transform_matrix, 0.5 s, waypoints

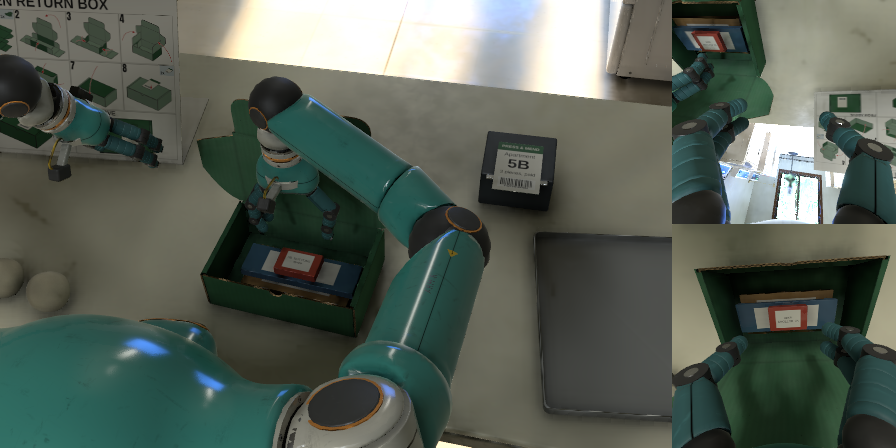R 513 -15 144, 0 -1 -100, 6 100 -1, 82, tips 0 -50 145, 12 49 147, -12 49 147. L 496 225 272, 49 -17 -85, 14 98 -12, 80, tips 0 49 146, 12 -48 147, -12 -48 147. Base. Camera -245 -333 1061, 63 21 -75, 25 -97 -6
right matrix: -0.998 0.061 0.000 0.513 0.061 0.998 -0.011 -0.015 -0.001 -0.011 -1.000 0.144; gripper: 0.082; thumb: 0.000 -0.050 0.145; index: 0.012 0.049 0.147; middle: -0.012 0.049 0.147
left matrix: -0.860 0.141 0.490 0.496 0.063 0.983 -0.172 0.225 -0.506 -0.117 -0.855 0.272; gripper: 0.080; thumb: 0.000 0.049 0.146; index: 0.012 -0.048 0.147; middle: -0.012 -0.048 0.147
base: 0.000 0.000 0.000

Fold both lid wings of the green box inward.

right matrix: -0.876 -0.180 0.447 0.526 -0.151 0.984 0.099 -0.123 -0.458 0.019 -0.889 0.224; gripper: 0.081; thumb: 0.000 -0.049 0.145
left matrix: -0.734 0.379 0.564 0.554 0.286 0.925 -0.249 0.148 -0.616 -0.022 -0.788 0.240; middle: -0.012 -0.049 0.146
